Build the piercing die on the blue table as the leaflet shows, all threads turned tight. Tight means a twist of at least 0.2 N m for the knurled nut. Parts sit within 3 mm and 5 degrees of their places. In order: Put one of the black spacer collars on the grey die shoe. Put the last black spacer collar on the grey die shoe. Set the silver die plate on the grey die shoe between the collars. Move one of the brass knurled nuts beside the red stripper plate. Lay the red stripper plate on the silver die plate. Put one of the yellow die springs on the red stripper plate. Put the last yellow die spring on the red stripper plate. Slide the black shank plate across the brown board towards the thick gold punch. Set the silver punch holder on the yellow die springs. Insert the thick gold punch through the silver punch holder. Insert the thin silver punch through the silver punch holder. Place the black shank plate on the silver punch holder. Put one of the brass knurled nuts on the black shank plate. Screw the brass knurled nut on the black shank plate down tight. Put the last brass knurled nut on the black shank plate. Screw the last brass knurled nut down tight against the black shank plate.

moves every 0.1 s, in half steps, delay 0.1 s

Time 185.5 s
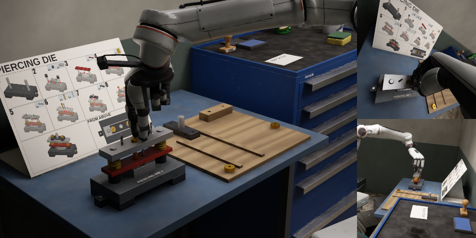C523 R478626536501600498475502597005t522554676i534580678m509580677r486558586l470557578e594551505

R497498499t500502500
R503498501l500500501
R505498502
R508498503t500501500
R506500503r499500501l501499501
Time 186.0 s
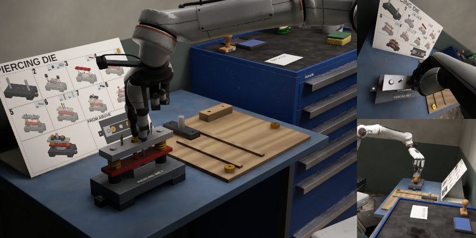C523 R478626536501600498475502597005t522554677i534580678m509580678r486558586l469557578e594551505

R503498501r499500502l501499502
R499498498r500500503l501499502
Rt500501499r500500503l500499502
Rl500499502
Rr500500502
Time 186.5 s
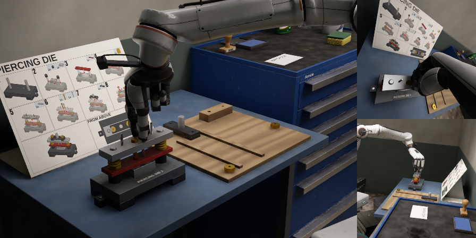C523 R478626536501600498475502597005t521553677i534580678m509580677r486558589l470556580e594551505

Rl501500501
Rt500501500
Rt500500501r500500499l500500499
Rt500499500i500501500m500501500
Rt500498500i500502500m500502500
Rt500498499i500503500m500503500
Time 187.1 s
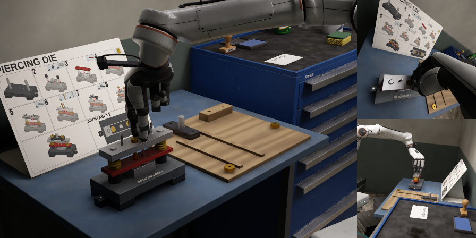C523 R478626536501600498475502597006t521553677i534580678m509580677r486558590l469556581e594551505

Rt500493500i500507500m500507500r500500502l500500502
Rr500500503
Rl501500503
Rt500498500r500500502
hold
hold
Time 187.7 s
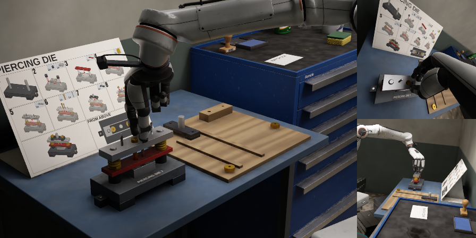C523 R478626536501600498475502597021t521545676i534588678m509587677r486557593l470555584e594551505

hold
R503474505t500495500i500505500m500505500
R507452517500502500500t500489500i500511500m500511500
R517448545500510500500t500486500i500514500m500515500
R526462576500520500500
R532480596500528500500
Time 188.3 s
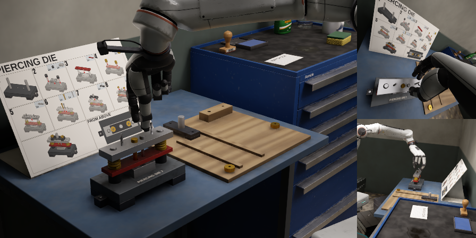C523 R479619539501600498477502597036t521538676i534595678m509595677r486557593l470555584e595551506

R535496601500534500500
R536504603502538499500
R537504605504538500500
R535504601503536501500
R534502604502536499500
